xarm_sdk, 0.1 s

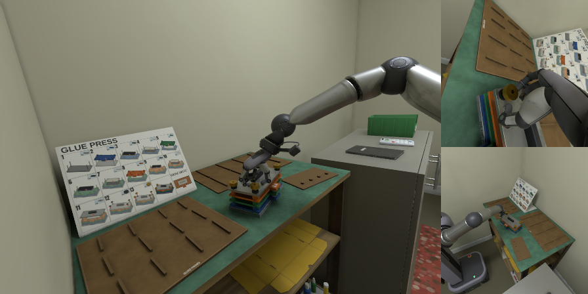R 544 11 94, 1 -2 -100, 57 82 -1, 18, tips 14 18 90, 14 61 92, 5 36 61, -9 34 54. Base. Camera 155 427 366, 77 -59 -24, -62 -78 -10
arm.set_servo_cartesian([543.6, 11.1, 94.0, -179.2, 1.2, 145.2])
arm.set_gripper_position(191)
arm.move_thumb(14.1, 18.0, 90.2)
arm.move_index(13.7, 61.2, 91.6)
arm.move_middle(5.5, 36.3, 61.3)
arm.move_ring(-8.7, 33.9, 54.2)
base.move(0.0, 0.0, 0.0)

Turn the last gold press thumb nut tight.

arm.set_servo_cartesian([556.1, 17.4, 93.3, -179.9, 0.2, 145.2])
arm.move_thumb(14.1, 18.1, 90.1)
arm.move_index(13.7, 61.1, 91.6)
arm.move_middle(5.5, 37.1, 62.1)
arm.move_ring(-8.7, 34.1, 55.5)
base.move(-0.1, 0.0, 0.0)
